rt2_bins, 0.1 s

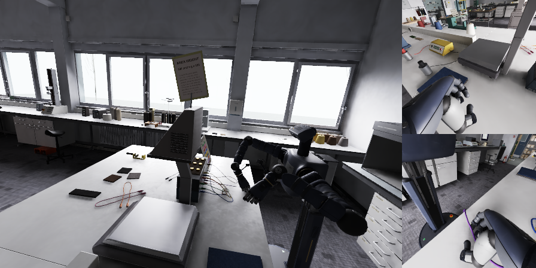R 353 -85 -1, -41 -22 -88, -32 94 -9, 14, tips 17 26 106, 17 68 108, 7 44 74, -10 40 66, -21 38 59. L 457 363 221, 31 -37 -88, -64 -76 10, 7, tips 17 -31 106, 18 -63 108, 6 -44 74, -10 -40 66, -22 -39 60. Base. Camera 641 1182 761, 11 -96 -25, -99 -13 7

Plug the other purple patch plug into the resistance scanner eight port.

0 130 116 128 128 129 123 217 128 128 128 128 128 128 128 128 128 128 128 128 128 128 128 128 128 128 128 128 128 235 128 128 128 128 128 128 128 128 128 128 128 128 128 128 128 128 128 128
